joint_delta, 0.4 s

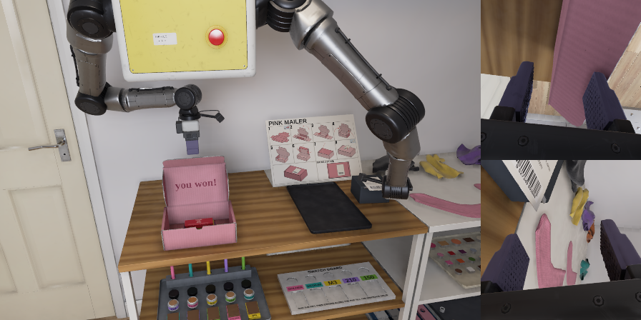R joints -33 40 -3 62 53 33 -89, 215 -647 133, 87 -37 -34, 33 -8 94, 76. L joints 45 26 -99 128 41 -94 21, 225 49 291, 0 0 -100, -99 -12 0, 54. Torso joints 740. Base. Camera -875 -98 677, 93 -1 -37, -2 -100 -3

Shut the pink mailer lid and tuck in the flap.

R500500500500500500500500 L475498480466464530491500 B500500500
